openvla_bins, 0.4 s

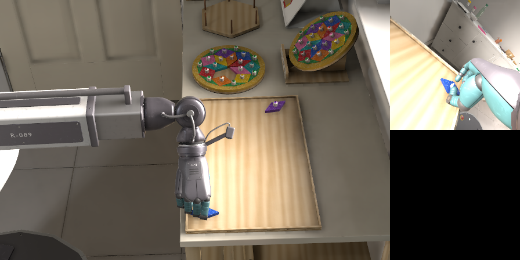R 16 182 1466, 4 73 68, 3 68 -73, 2, tips 17 33 104, 18 63 105, 7 36 86, -8 32 78, -18 32 70. Camera 1154, -4 -73 -68

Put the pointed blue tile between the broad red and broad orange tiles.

128 132 132 128 128 128 0 128 130 128 129 124 127 128 128 128 128 128 128 128 128 128
